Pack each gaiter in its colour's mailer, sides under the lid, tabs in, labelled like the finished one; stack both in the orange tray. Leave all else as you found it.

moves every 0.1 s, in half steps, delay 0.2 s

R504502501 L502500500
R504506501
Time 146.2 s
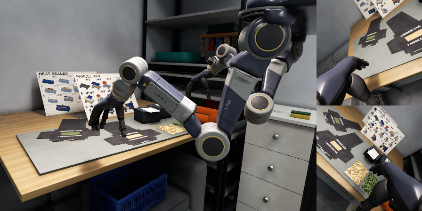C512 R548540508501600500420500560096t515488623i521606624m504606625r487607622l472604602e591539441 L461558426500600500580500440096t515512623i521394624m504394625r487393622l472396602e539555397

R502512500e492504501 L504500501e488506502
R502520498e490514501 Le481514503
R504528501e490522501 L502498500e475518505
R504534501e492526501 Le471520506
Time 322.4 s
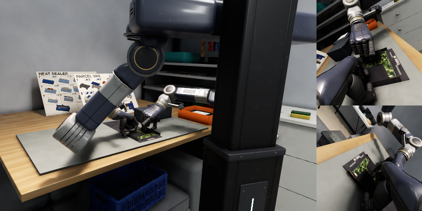C512 R488586509472596500442483420025t517519607i516575609m506543571r490540563l479539557e585543502 L471586497528596500442517420012t516472604i518434606m506456571r490460563l479461557e440555401

Rt500507498r500500499 Lt501507503r500500501l500500501
Rt501509498i501496496m500500498l500501499
Ri501496497r499500498l500500499 Lt500505502
Rt501509498i501495497m500501498l500500498
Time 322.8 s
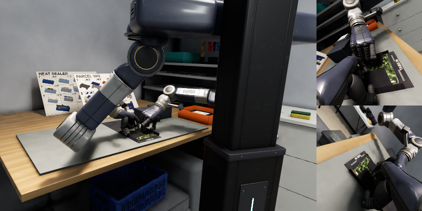C512 R488587509472596500442483420020t517523606i516574608m506543570r490541562l479540556e585543502 L471586497528596500442517420023t517480606i517427607m506457574r490460566l479461559e439554402

R501498496498498502500t500509498m500501498r500501497 L501508496502500498500t500503502
R502490498489496509500i500499500m500500497l500501498 L497498494512498489500
R504480501479494517500t500505499i500502501m500500497r500501497l501501498e500500498 L493488491523494481500
R508476503475494519500m500500497l500501498e500498500 L491480489527496483500t500500501
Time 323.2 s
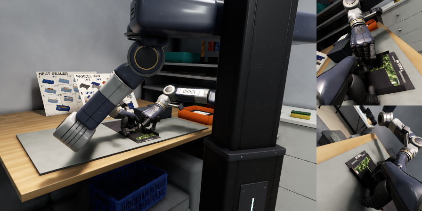C512 R488586509471596499443481420015t518527606i517569605m506544568r490541560l478540555e585544502 L471585497529596501443518420024t517481607i517427607m506457574r490460566l479461560e441555400

R513476508478496513500i500502501 L490476484521500491500t500499500
R518476517486506496500t499500500m500500501r500500501l500499500 L483474475513510508500t500498499
R521474525495516479500t499499501i499501502m500500502l501499501 L475472474505518523500t499500499i500498500e458466494
R518470527500518474500t500495507i499504507m500500504r500500502l501499502 L465480501498516526500t499500499
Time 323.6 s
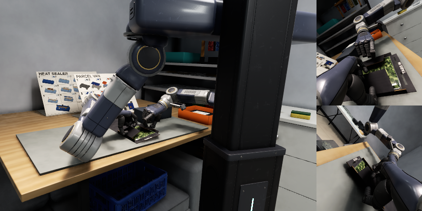C512 R490581509462591482447463424012t518531605i517571606m506544565r490542558l478541552e586543502 L469580495536592517446536424025t517482608i517427607m506457574r490460566l479461560e447558394

R511466522504516472500t501483516i498512515m500500506r500500503l500499504 L455490534497508522500i500498500
R496458516508514471500t501475517i499516516m500500507r500499504l500499503 L449498564496502518500
R477452507512510471500t499479511i500511510r500500504 L446504581496498514500e448454584
R457458492514506474500t497487504i500507504m500500503l500500502 L447506590496498512500e457454589
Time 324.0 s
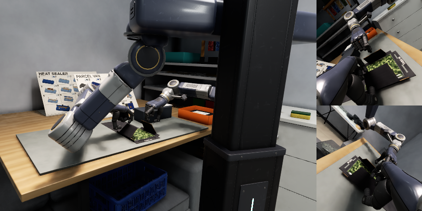C512 R493574515479597487432476431027t518520617i515580618m506544570r490542561l478540555e586535507 L459576498521597514433524430026t516482607i516425608m506457574r490460566l479461560e434549402

R443472476511506477500i500503501r500500502 L445506589496496512500e469456591
R431490460510504485500 L445506587496496512500e479454590
R430504452509500491500r500499501l501500502 L448506582498496512500e490456585
R456506468r500499501 L469504550e497472554
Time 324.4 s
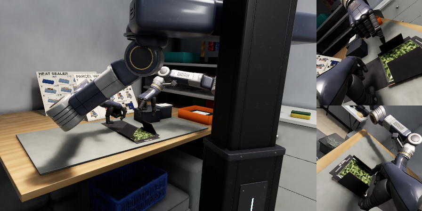C512 R483566513497600497425496434049t516503624i515591625m506544574r490541564l478539558e572524510 L446578517512599510433515428026t516482607i516425608m506457574r490460566l479461560e427540422

R488504488r500499501
L502502498
hold
R504502499500500500500
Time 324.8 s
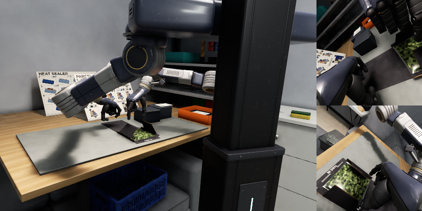C512 R474567508500600500426500433050t515503624i515591625m506544574r490540566l479539559e566523509 L440578527508599509433512427026t516482607i516425608m506457574r490460566l479461560e427536429

hold
L500504498
R502500498 L500504498
hold
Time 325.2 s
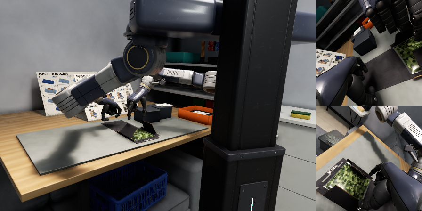C512 R475567508500600500425500433050t515503624i515591625m506544574r490540566l479539560e566523509 L440578526508599509433512427026t516482607i516425608m506457574r490460566l479461560e427537429

hold
hold
R495502491500506500500 L499500496500504500500
R488502482500510500500 L495500493500510500500
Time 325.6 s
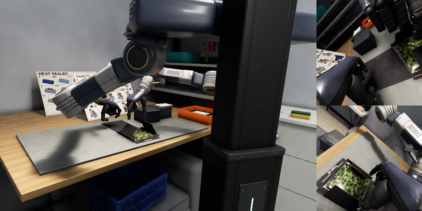C512 R475566508500600500426500433050t515503624i515591625m506544574r490540566l479539560e566523509 L440579526508599509433512427026t516482607i516425608m506457574r490460566l479461560e427537429

R492502485500508500500
L501500496
hold
hold
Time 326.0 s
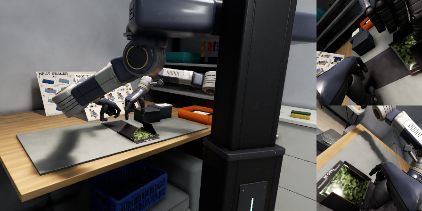C512 R473567505500600500422500437050t515503624i515591625m506544574r490540566l479539560e566523509 L439578526509599509430513430026t516482607i516425608m506457574r490460566l479461560e427536429

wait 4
R502500498
hold
hold
Rt500499500i500501500
Rt500496500i500505500
Rt500491500i500510500
Rt500488499i500512499
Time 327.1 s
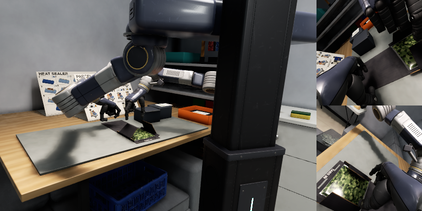C512 R473566505500600500422500437051t515501624i515592625m506544574r490540566l479539560e566523509 L439578526509599509430513430026t516482607i516425608m506457574r490460566l479461560e427536429

Rt500489498i500509498
Rt500494499
hold
Rt500499500
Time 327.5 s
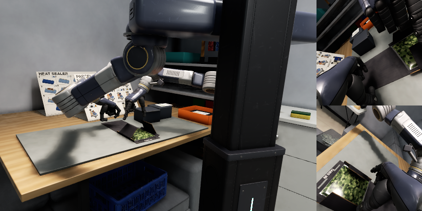C512 R473566505500600500422500437069t515489623i515602625m506544574r490540566l479539560e566523509 L439578526509599509430513430026t516482607i516425608m506457574r490460566l479461560e427536429

hold
R504502499t500502501i500499500
R508514503t500505501i500499500 L504508501
R515530508i500501500 L504520501
R513542508 L504528499
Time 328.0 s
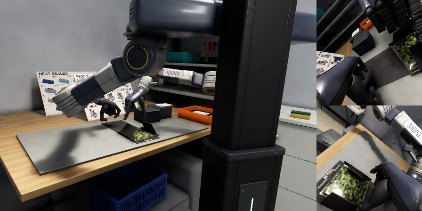C512 R473567505500600500422500437067t515489623i515599626m506544574r490540566l479539560e566524508 L439579526509599509430513430026t516482607i516425608m506457574r490460566l479461560e427536429

R508546503e501510496 L504528499
R502546498 L504526501
R502544498 L504526501
R503536496 L504520501
